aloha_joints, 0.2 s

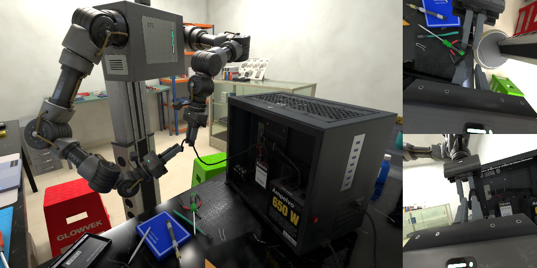R joints -20 29 -15 90 -31 62 4, 321 -203 1006, 52 73 45, 81 -58 0, 10. L joints 80 -16 -104 88 -65 -3 66, 345 -152 1016, -15 -19 -97, -81 59 0, 23. Torso joints 927. Base. Camera 730 -763 1321, -45 82 -36, 88 47 -2
[1.405, -0.272, -1.818, 1.528, -1.138, -0.051, 1.152, 0.21, -0.356, 0.508, -0.255, 1.569, -0.550, 1.077, 0.072, 0.09, 0.927, 0.000, 0.000, 0.000]

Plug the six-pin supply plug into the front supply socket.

[1.403, -0.283, -1.821, 1.489, -1.131, -0.043, 1.132, 0.21, -0.355, 0.509, -0.256, 1.568, -0.550, 1.078, 0.071, 0.00, 0.927, 0.000, 0.000, 0.000]
